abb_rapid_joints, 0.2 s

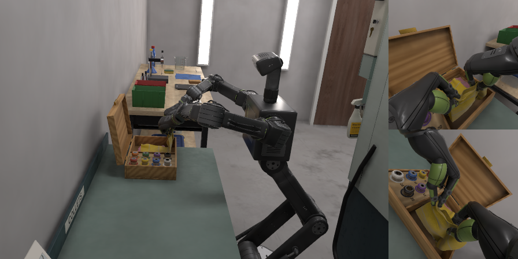R joints 105 58 -99 124 -117 65 -126, 475 -183 149, 11 -5 -99, 95 31 9, 0, tips 16 39 125, 25 49 125, 7 50 127, -10 43 56, -22 42 51. L joints 110 20 -109 103 -111 35 -88, 482 -105 160, -12 -49 -87, -95 32 -5, 0, tips 12 -38 125, 24 -48 125, 6 -50 126, -10 -43 56, -22 -41 51. Torso joints 395. Base. Camera 496 1540 792, -8 -93 -35, -100 6 7
T_ROB_R: MoveAbsJ [104.9,58.1,-98.5,124.4,-117.3,65.3,-125.5], vmax, fine, tool0;
T_ROB_R: g_MoveTo 0.0;
T_ROB_R: Set_thumb [16.0,39.3,125.3];
T_ROB_R: Set_index [25.4,49.2,125.4];
T_ROB_R: Set_middle [6.6,49.6,126.5];
T_ROB_R: Set_ring [-9.8,42.9,55.7];
T_ROB_R: Set_little [-21.7,41.6,51.2];
T_ROB_L: MoveAbsJ [109.9,19.8,-109.3,103.0,-111.0,34.8,-88.1], vmax, fine, tool0;
T_ROB_L: g_MoveTo 0.0;
T_ROB_L: Set_thumb [12.1,-38.4,124.5];
T_ROB_L: Set_index [23.8,-47.8,124.9];
T_ROB_L: Set_middle [5.7,-50.1,126.3];
T_ROB_L: Set_ring [-9.7,-43.0,55.7];
T_ROB_L: Set_little [-21.9,-41.4,50.9];
Set_torso [394.8];
Set_base [0.0,0.0,0.0];

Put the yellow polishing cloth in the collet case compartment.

T_ROB_R: MoveAbsJ [104.1,56.4,-99.4,124.0,-121.3,66.4,-124.1], vmax, fine, tool0;
T_ROB_R: Set_thumb [19.1,75.5,107.1];
T_ROB_R: Set_index [17.6,32.0,117.3];
T_ROB_R: Set_middle [3.9,31.6,115.7];
T_ROB_R: Set_ring [-9.9,42.2,56.1];
T_ROB_R: Set_little [-21.1,41.6,50.9];
T_ROB_L: MoveAbsJ [108.7,19.7,-109.9,101.6,-112.4,33.7,-89.3], vmax, fine, tool0;
T_ROB_L: Set_thumb [19.3,-72.8,107.3];
T_ROB_L: Set_index [17.5,-31.4,116.7];
T_ROB_L: Set_middle [4.6,-32.8,115.7];
T_ROB_L: Set_ring [-9.8,-43.3,55.6];
T_ROB_L: Set_little [-21.2,-40.6,51.7];
Set_base [0.0,0.1,0.0];
